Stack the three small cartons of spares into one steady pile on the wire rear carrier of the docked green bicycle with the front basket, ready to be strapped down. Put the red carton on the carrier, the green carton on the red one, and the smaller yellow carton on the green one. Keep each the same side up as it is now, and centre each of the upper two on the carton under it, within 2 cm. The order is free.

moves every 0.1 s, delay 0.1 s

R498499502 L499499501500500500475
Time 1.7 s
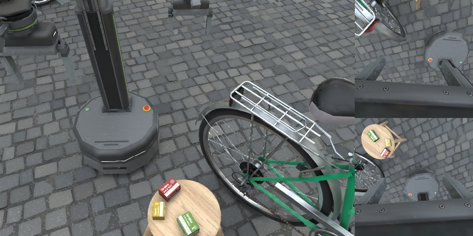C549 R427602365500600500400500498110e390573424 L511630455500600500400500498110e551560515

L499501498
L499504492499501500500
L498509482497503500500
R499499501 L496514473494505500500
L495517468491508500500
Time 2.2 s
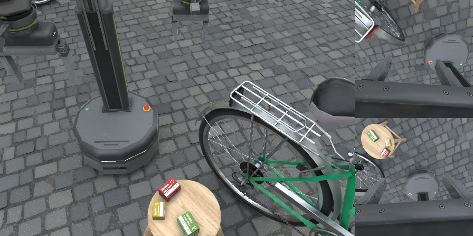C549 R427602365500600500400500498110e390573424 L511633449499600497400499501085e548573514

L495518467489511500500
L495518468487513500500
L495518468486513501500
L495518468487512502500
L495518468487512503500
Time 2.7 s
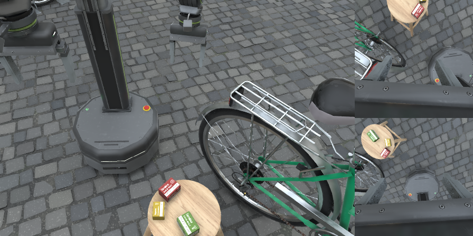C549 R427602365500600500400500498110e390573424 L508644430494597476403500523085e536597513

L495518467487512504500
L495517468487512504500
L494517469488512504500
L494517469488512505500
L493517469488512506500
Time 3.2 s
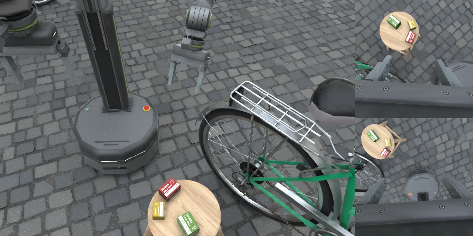C549 R427602365500600500400500498110e390573424 L505655412478588458411499545085e526609509

L493517470488512506500
L494516472489512506500
L494515474491511506500
L495514477492510506500
L495513479493509505500
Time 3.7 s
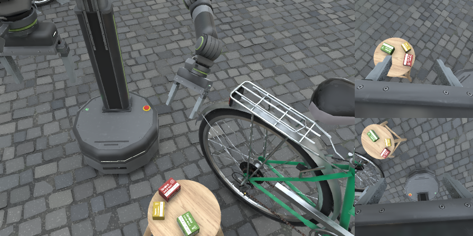C549 R427602365500600500400500498110e390573424 L502664395457575449423499564085e519616498

L496512481494506504500
L496512483496504503500
L497511487498503501500
L497509491
L499505495
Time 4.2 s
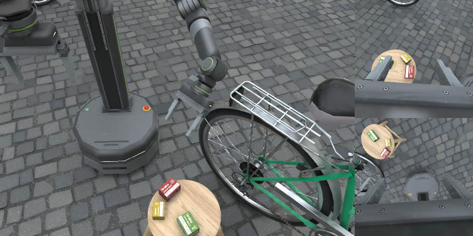C549 R427602365500600500400500498110e390573424 L500672386447568448430500571085e513618485

L499501499
hold
hold
hold
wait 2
L498498502
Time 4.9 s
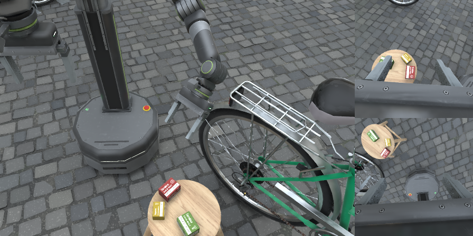C549 R427602365500600500400500498110e390573424 L500673385448568448430500571085e512618483

hold
hold
hold
R498501502
R498504502e500501499 L499503501e500504496
R499508502e500505498 L499508501e500509496
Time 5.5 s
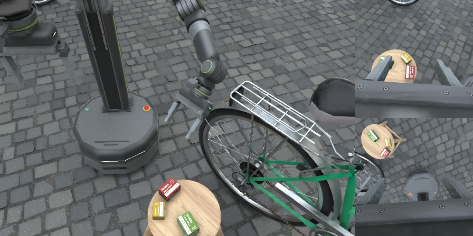C549 R427603365500600500400500498110e390574424 L500673385448568448430500571085e512618483

R499512502e500509498 L499512501e500513496
R499515501e500513498 L499515500e500516496
R499519502e500517498 L499519501e499520496
R498523502e500519499 L499522501e498521496
R498525502e500520500 L499524501e498520495
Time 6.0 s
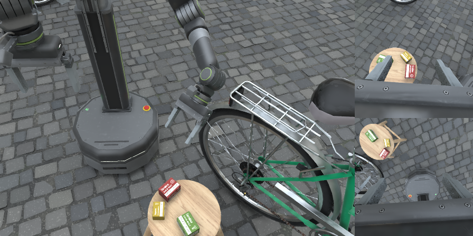C549 R427611365500600500400500498110e390582424 L500681385448568448430500571085e512626483

R499522502e500518499 L499521501e498520495
R499520502e500517499 L499520501e499520496
R498520502e500517498 L500519501e499520496
R498519502e500516498 L499518501e500520496
R499518501e500516498 L499518501e500519496
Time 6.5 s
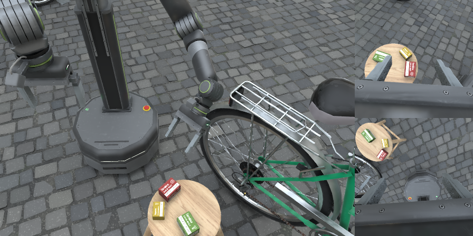C549 R427624365500600500400500498110e390594424 L500694385448568448430500571085e512638483

R499519501e500517498 L499520501e499520496
R498519502e500517498 L499519501e500520496
R498520502e500518499 L499519501e500520496
R498519502e500517498 L500518501e500519497
R499520502e500517499 L500519501e499520496
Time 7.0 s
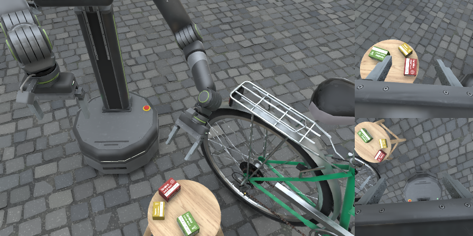C549 R427635365500600500400500498110e390605424 L500705385448568448430500571085e512649483

R499519501e500516498 L499519501e499520496
R499518501e500516498 L499518501e500520497
R499519501e500517498 L499518501e500520497
R498520502e500518499 L499520501e499520496
R498519502e500517499 L499518501e499519496
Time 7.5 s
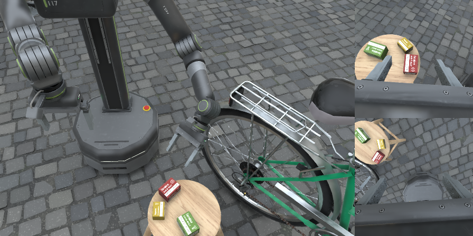C549 R427646365500600500400500498110e390616424 L500716385448568448430500571085e512661483

R499518502e500516499 L499517500e499519496
R499519502e500517499 L500518501e500519497
R499518501e500517498 L499518501e500520497
R499520501e500518498 L499520501e499521497
R499521501e500519499 L499521501e499521496
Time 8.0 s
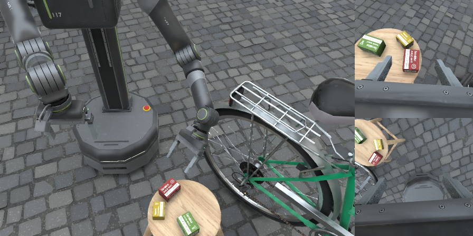C549 R427657365500600500400500498110e390627424 L500727385448568448430500571085e512672483

R499520502e500518499 L499520501e499520496
R499519502e500517499 L499518500e499519496
R498518502e500517499 L499517501e500519497
R498516501e500515498 L500515501e501519498
R499511501e500513497 L500512501e502518499
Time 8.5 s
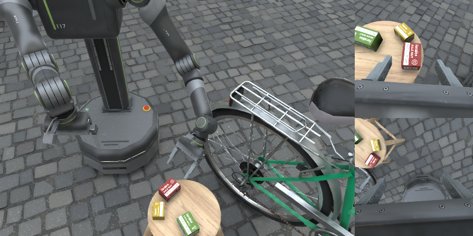C549 R427669366500600500400500498110e390639424 L500739385448568448430500571085e512683483

R499506501e500507498 L499507501e501512498
R499502501 L499502501
hold
hold
hold
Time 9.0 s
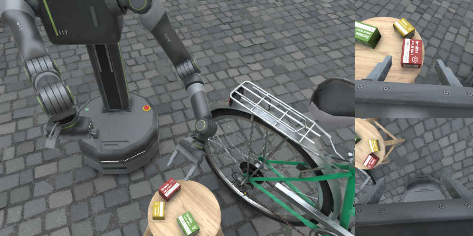C549 R427672365500600500400500498110e390643424 L500742385448568448430500571085e512688483

hold
L493506493
L486513486
L484519482
L485522483
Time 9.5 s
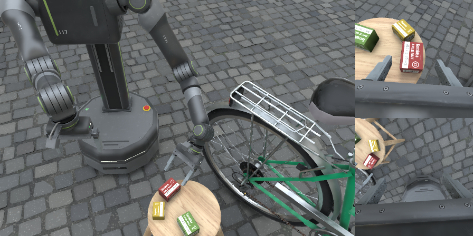C549 R427672365500600500400500498110e390643424 L496747381448568448430500571085e509689479

L487521486
L490519490
L494515493
L496511496
L498505499
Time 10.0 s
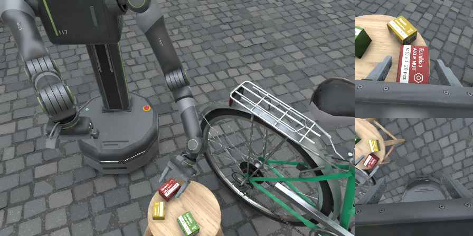C549 R427672365500600500400500498110e390643424 L491758374448568448430500571085e501689467

hold
hold
L499498501500500500467
hold
hold
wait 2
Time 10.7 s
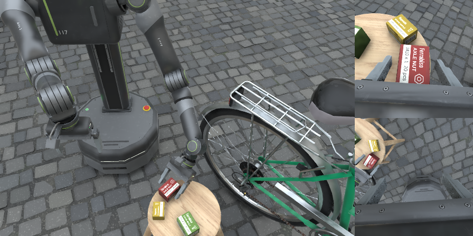C549 R427672365500600500400500498110e390643424 L490759374448568448430500571082e500689466

hold
hold
hold
L499497501
L499488501
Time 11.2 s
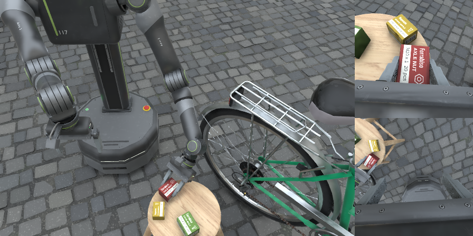C549 R427672365500600500400500498110e390643424 L490758374448568448430500571054e500689466

L500476501
L500468501499500500500
L499464501
L499467501
L500472501
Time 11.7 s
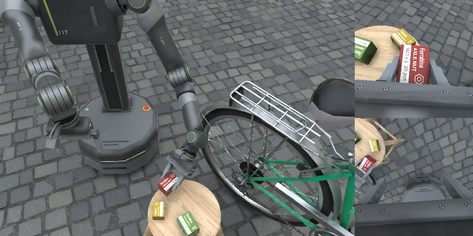C549 R427672365500600500400500498110e390643424 L490745374448568448430500571054e504690472

L499477500
L499482500
L500490501
L499496501
hold
